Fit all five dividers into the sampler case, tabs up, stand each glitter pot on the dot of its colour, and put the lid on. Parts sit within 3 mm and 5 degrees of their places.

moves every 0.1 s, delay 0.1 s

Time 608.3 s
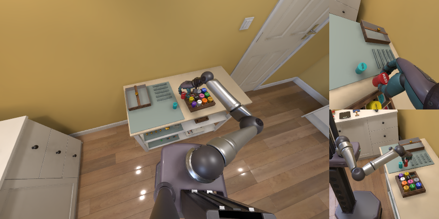C559 R537665391500600500413500549026t514525624i523567626m504566625r490543556l478542551e609628306

R553499535
R547498531500500500500e493495512
R536501523e492499513
R523505514
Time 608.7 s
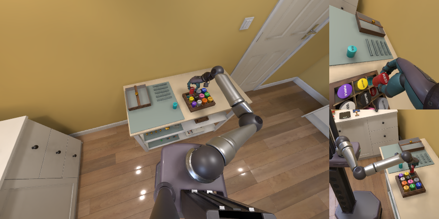C559 R556665403500600500413500549026t514525624i523567626m504566625r490543556l478542551e608626309

R512507507
R504506502
R501505501
hold
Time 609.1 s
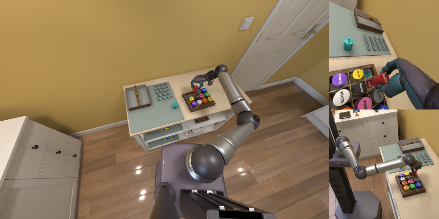C559 R562667407500600500413500549026t514525624i523567626m504566625r490543556l478542551e606627311

hold
R500500499
hold
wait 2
R499499499
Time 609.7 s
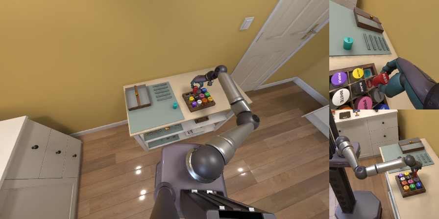C559 R562668407500600500413500549026t514525624i523567626m504566625r490543556l478542551e606627311

R498499499
hold
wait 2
R499510498500499501500
R498522497
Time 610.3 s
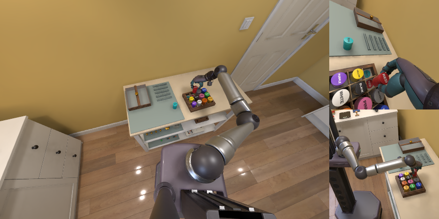C559 R562668407500600500413500549026t514525624i523567626m504566625r490543556l478542551e606627311

R499534497e496520496
R499537498
R500533498
R499525499
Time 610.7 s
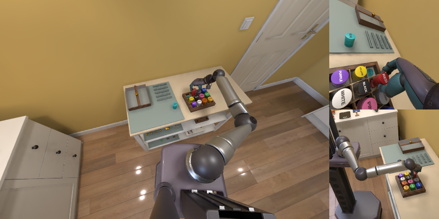C559 R562677407499600500412499548026t514525624i523567626m504566625r490543556l478542551e605633310

R500514499
hold
hold
hold
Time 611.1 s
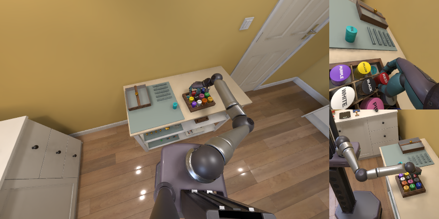C559 R562684407499600500412499548026t514525624i523567626m504566625r490543556l478542551e604635310

Rt501522494i499488497m501489496
Rt501500500i500499500m500499500
Rt500498500i500502500m500502500
Rt500497500i499504500m499504500
Rt500492500i500509500m500509500r500499502l500499501
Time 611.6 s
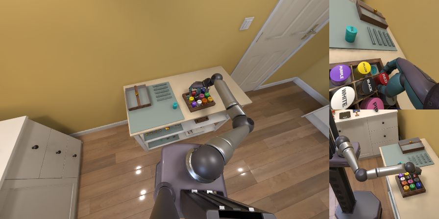C559 R562684407499600500412499548031t514522624i524568626m504567626r490543556l478542551e604635310

Rt501493500i500508500m501509500r500498506l501497503
Rt501497500i500503500m502504500r500499505l501498505
R499499499t501501500
R499492499t501502500r500500502l500500502
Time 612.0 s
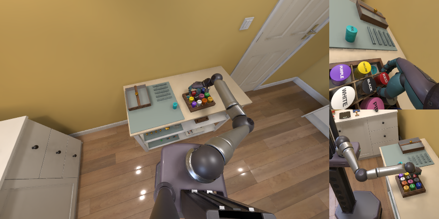C559 R562684407499600500412499548046t514516624i523577626m505576626r490541560l479539554e604636310

R499481499r500500502l500500502e502493501
R494469496t500498500i501503500m501503500r500500502e504489500
R485463489r500500502l501500502e507487496
R471467479500501500500r500500502e509490492
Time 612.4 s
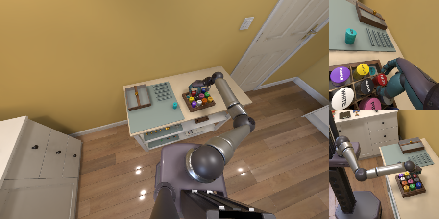C559 R561679407499600500412499548044t515517624i523576626m506576626r490541563l478539557e605634310

R457479469r500500502l500500502e510496487
R448491462500502500500e509500486
R443497458r500499501l500500501e507503487
R441499457500502500500r500499501e504503491
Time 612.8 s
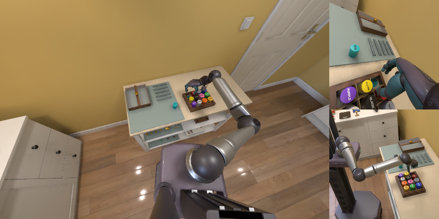C559 R549671398499600500413499549048t515515624i524578626m507578626r490541565l478539559e608631307

R440499457e502502496
R444501459500501500500e500501500
R450503463500501500500e498501503
R462506472e496504504
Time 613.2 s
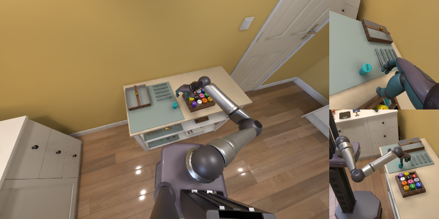C559 R530671384500600500414500551048t515515624i524578626m507578626r490540566l478539559e609631305

R476510482
R488512491
R496511496
R499507498500500500500
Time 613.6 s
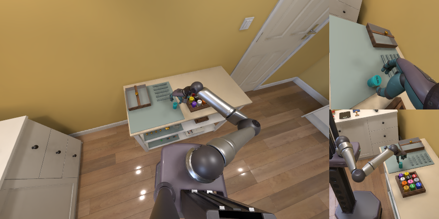C559 R520674377500600500414500551048t515515624i524578626m507578626r490540566l478539559e609633305

R500504499
hold
hold
hold
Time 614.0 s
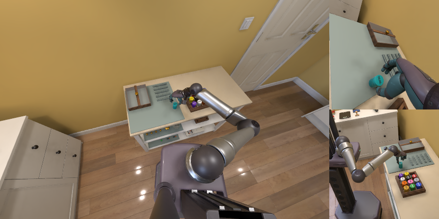C559 R519676377500600500414500551048t515515624i524578626m507578626r490540566l478539559e608634305

R500508499
R500516499t500505500i500494500m500494500
R500522499e497512497
R500521499t500505500i500494500m500494500e497512497
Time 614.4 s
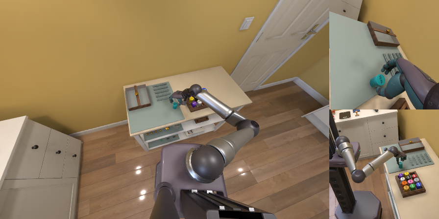C559 R519679377500600500414500551043t515517624i524575626m507575626r490540566l478539559e608634305

R500515499t500504500i500494500m500494500e498508498
Rt500504500i500493500m500494500e499504499
Rt500504500i500493500m500494500
Rt500501500i499498500m500499500
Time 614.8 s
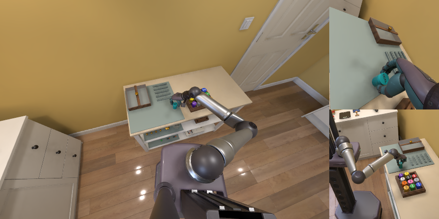C559 R519684377500600500414500551031t515522625i524568626m507568626r490540566l478539559e608637304

Rt502517496i498492497m499493497r500500499l501500499
Rt503533489i498485494m499486493r500500497l501500497
Rt505543482i497479492m499480491
Rt505541482r500500497l501500497
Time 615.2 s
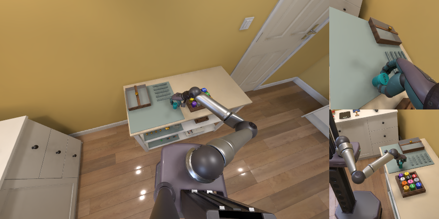C559 R519684377500600500414500551028t515524624i524567625m506567625r490540564l479539557e608638304

R500493499t505541482i497478492m499480491r500500497l501501497
R500483499
R500469499i497477492m499479491r500500497l500500498e502485505
R500456500l500500498e503479507
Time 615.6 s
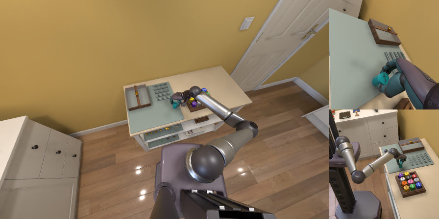C559 R519681377500600500414500551027t515525624i524567625m506567625r490540561l479540554e608637304

R508453507r500501497e503478507
R522460518500499500500e503481505
R536473530r500501498l500501499e501488504
R545485538500498500500e499494504
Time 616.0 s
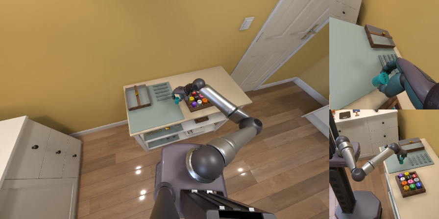C559 R524667381500600500414500551027t515525624i524567626m505566625r490541558l479540552e609630306

R548493541e497497506
R550497542t504541482r500501499l500501499e495498509
R547499539500499500500e494497511
R542499535500499500500e493497512
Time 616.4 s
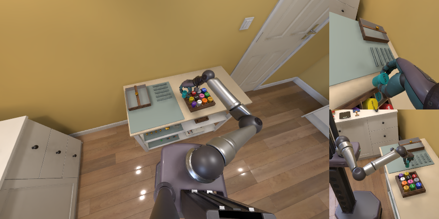C559 R540665394499600500413500550027t515525624i524567625m505566625r490541557l478541551e608628307

R531501526r499502499
R520505516
R510507508
R504507503
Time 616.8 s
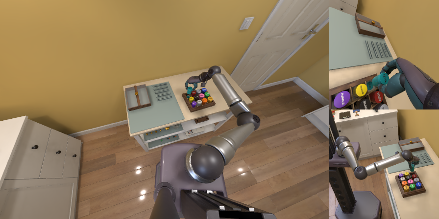C559 R550666403499600500413500549027t514525624i524567625m505566625r490543556l478541551e606627311

R501505500
R500503499
hold
hold
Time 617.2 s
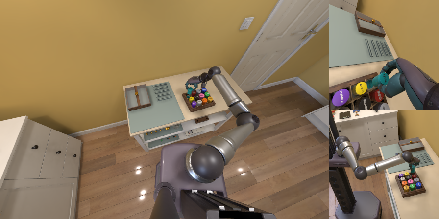C559 R551668403500600500413500549027t514525624i524567625m505566625r490543556l478541551e606628311

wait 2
R500511499501499500500
R500522499e497514498
R500534498e496520497
R500536499e495521497
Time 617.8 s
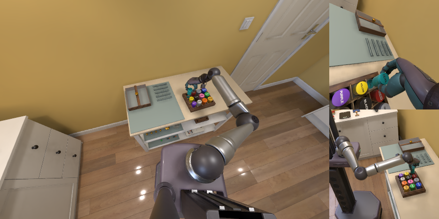C559 R551671404500600500412499548027t514525624i524567625m505566625r490543556l478541551e606630310

R500532499
R500524499
R499514499
hold
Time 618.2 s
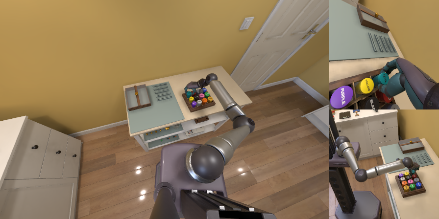C559 R551682403499600500412499548027t514525624i524567625m505566625r490543556l478541551e605636309

hold
hold
R500500499t503532488i498482494m500484493
Rt501511497i499494498m500494498
Rt500499500i500501500m500501500
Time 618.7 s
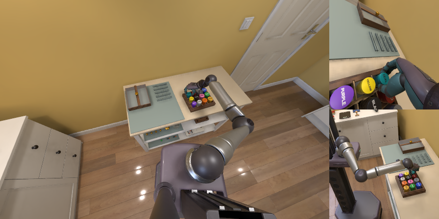C559 R551684404500600501412499548027t514524624i524567625m505567625r490543556l478541551e605636309

Rt500497500i499503500m500503500
Rt500496500i500505500m500505500
Rt501493500i500509500m500509500r500498504l500500503
Rt501495500i500506500m501506500r500499503l500499503
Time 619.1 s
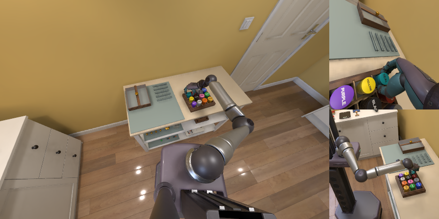C559 R551684403500600501412499548034t514521624i524570625m505570625r490543556l478541551e605637309

Rt501499500r500498506l501498506
R499497499i500499500m501500500r500499504l501499503
R499488499i500499500r500500504l500500503
R499478499r500500502l500500502
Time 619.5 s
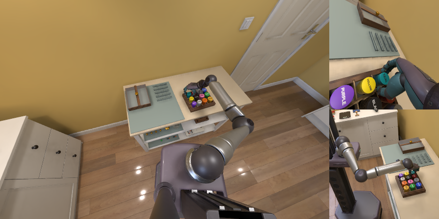C559 R551684403500600501412499548044t515517624i524576626m506576625r490541562l479540556e605636309

R500471499r500500502e502488503
R500471499r500500502
R500480499r500500502l501500501
R499489499
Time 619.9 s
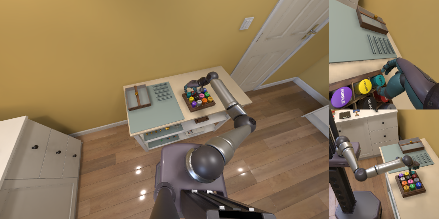C559 R551676403500600501412499548043t515518624i524575626m506576625r490541565l478540558e605633310

Rt500501500r500499501
Rl500499501
hold
R500499499
Rt500499500i500502500m500499500
Rt500493502i499509502m499489495
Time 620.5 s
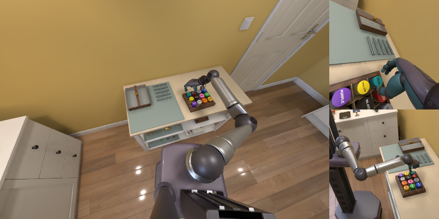C559 R551674403500600501412499548042t515518624i524575626m506576625r490540566l478539560e606632310

Rt499482502i495520501m499475479
Rt500475499i493524498m500471459
Rt500478497i494519496m500481462
Ri496511497m500494475
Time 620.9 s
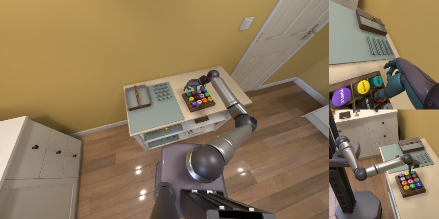C559 R551674403500600501412499548060t515497625i518599626m505546592r490540566l478539560e606632310

Rm501498492
Ri499501500m501500495
hold
Rm500501497
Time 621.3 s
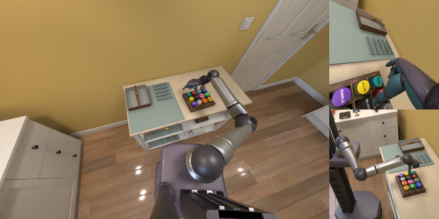C559 R551674403500600501412499548071t515488623i515606624m506543576r490540566l478539560e606632310

R498495499t500511502i499488502
R494486499500499500500
R481483499500496500500t500514501i500487501
R462486499500492500500t500510500i500489500e488495518
R445493499500489500500t500508499i500490499e481499525
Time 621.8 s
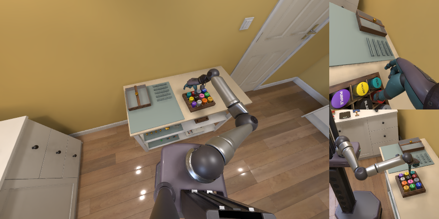C559 R549671403499600501412499547053t515500625i515593626m506544574r490540566l478539560e606630311

R436498499500487500500t500509500i500490500e475500530
R432499498500487500500t500510500i500489500e472498532
R432499498500487500500t500510500i500495500e469498532
R431499498500487500500t500503500e466498532
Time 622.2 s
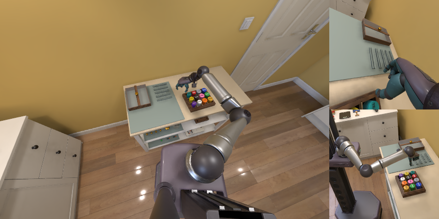C559 R530669403500600500406500535034t515512625i515579626m506544574r490540566l478539560e599629320

R432499498500486500500t501508499i502488499m500500499r500500499l500501499e463496532
R431499498500486500500t500502500i500497500m500499500r501500500l501500500e459496532
R431499498500486500500t501512498i501488498m500500499r500500499l501500499e455497531
R431499498500487500500t500499500i499504500m500500501r500500501l501500500e453496529
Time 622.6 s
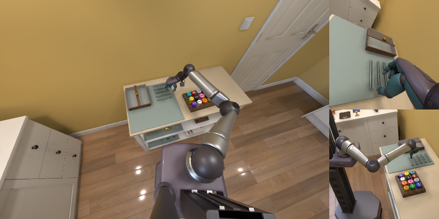C559 R507669403500600500402500519022t515520624i516570625m506543574r490540566l479539559e587628331

R432499498501487501500e450496528
R432499498501487501500l500500501e448495525
R432499498501486501500e443496523
R432499498500486500500r500500499e437495521
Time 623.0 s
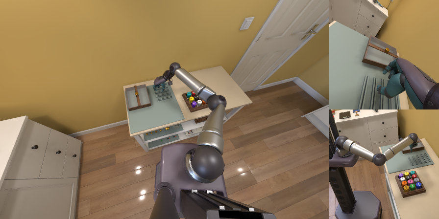C559 R484669403500600500400500504023t515520624i515573625m506543574r490540567l479539559e571626341

R432499498500486500500e434494517
R432499498500487500500e429492514
R432499498501487500500e426490509
R437499498501488500500e426490504
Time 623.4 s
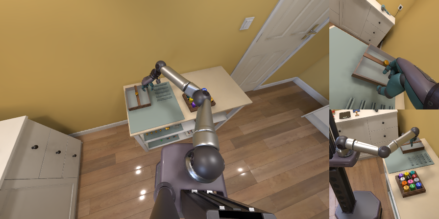C559 R461669403500600499401500487024t515519624i515574625m506543575r490540566l479539560e549624347

R445500498501489500500
R459502498500492501500
R475506498500495501500
R488508499
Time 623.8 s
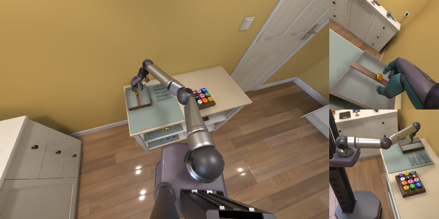C559 R441669403500600499403500474024t515519624i515574625m506543575r490540566l479539560e526620348

R496508499501499500500
hold
R501503499
hold
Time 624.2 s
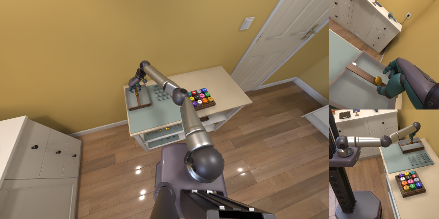C559 R438672403500600500404500472024t515519624i515574625m506543575r490540566l479539560e521621347

hold
hold
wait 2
R502499498
hold
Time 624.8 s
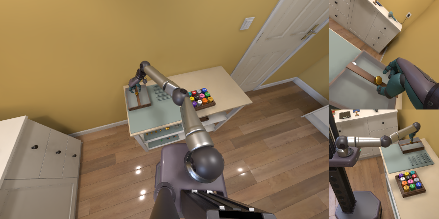C559 R438673403500600500404500472024t515519624i515574625m506543575r490540566l479539560e521621347

hold
R502499499
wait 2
R502508497
R502516496
